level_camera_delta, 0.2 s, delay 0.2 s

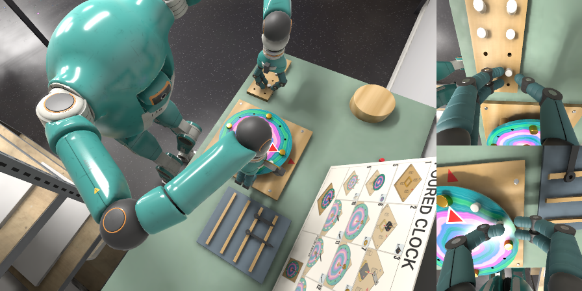R 31 695 239, 2 100 1, -54 2 -84, 14, tips 0 -16 128, 12 15 130, -12 16 130. L 102 710 549, -1 100 0, 85 1 -53, 17, tips 0 18 145, 12 -16 146, -12 -16 146. Base. Camera 1594, -9 90 42, 100 10 0

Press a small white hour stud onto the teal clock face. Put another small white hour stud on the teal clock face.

R499518499500500501502t500498503i500500500m500500500 L500504500500500500499t500500500i500500500m500501499
